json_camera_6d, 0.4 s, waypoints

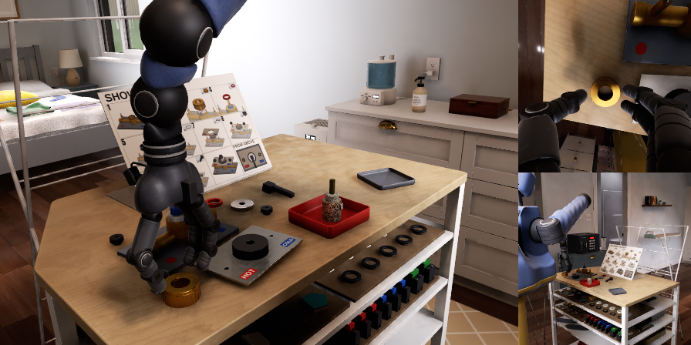R -127 149 693, 3 94 33, 58 -29 76, 59, tips 0 -41 177, 15 40 178, -15 40 178. Camera 420, -4 -94 -33
{"arm": {"position": [-0.127, 0.149, 0.693], "rotation": [-0.815, -0.169, 0.554, 0.578, -0.289, 0.763], "gripper": 0.059, "thumb": [0.000, -0.041, 0.177], "index": [0.015, 0.040, 0.178], "middle": [-0.015, 0.040, 0.178]}}

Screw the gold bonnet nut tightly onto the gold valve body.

{"arm": {"position": [-0.128, 0.169, 0.701], "rotation": [-0.816, -0.171, 0.552, 0.577, -0.294, 0.762], "gripper": 0.059, "thumb": [0.000, -0.042, 0.177], "index": [0.015, 0.040, 0.178], "middle": [-0.015, 0.040, 0.178]}}
